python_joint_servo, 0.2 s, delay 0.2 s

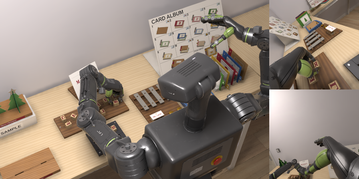R joints 16 52 48 128 97 -76 54, 360 -312 1271, 38 84 -39, 89 -22 40, 96, tips 15 -12 123, 21 106 124, 4 106 125, -13 107 122, -28 104 102. L joints 66 4 -61 36 92 -78 -72, 554 2 837, -12 1 -99, 10 100 -1, 11, tips 15 -28 124, 16 -63 125, 7 -44 71, -10 -40 63, -21 -39 57. Torso joints 431. Base. Camera -596 601 2373, 57 -35 -75, -50 -86 2
right.servo_j([0.276, 0.909, 0.831, 2.241, 1.692, -1.332, 0.937])
right.gripper.move(0.096)
right.move_thumb(0.015, -0.012, 0.123)
right.move_index(0.021, 0.106, 0.124)
right.move_middle(0.004, 0.106, 0.125)
right.move_ring(-0.013, 0.107, 0.122)
right.move_little(-0.028, 0.104, 0.102)
left.servo_j([1.143, 0.068, -1.057, 0.626, 1.602, -1.361, -1.257])
left.gripper.move(0.011)
left.move_thumb(0.015, -0.028, 0.124)
left.move_index(0.016, -0.063, 0.125)
left.move_middle(0.007, -0.044, 0.071)
left.move_ring(-0.010, -0.040, 0.063)
left.move_little(-0.021, -0.039, 0.057)
torso.move(0.431)
base.move(0.000, 0.000, 0.000)

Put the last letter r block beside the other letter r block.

left.servo_j([1.154, 0.122, -1.045, 0.755, 1.594, -1.382, -1.149])
left.gripper.move(0.000)
left.move_thumb(0.016, -0.040, 0.121)
left.move_index(0.017, -0.052, 0.122)
left.move_middle(0.007, -0.044, 0.067)
left.move_ring(-0.010, -0.040, 0.059)
left.move_little(-0.020, -0.040, 0.055)
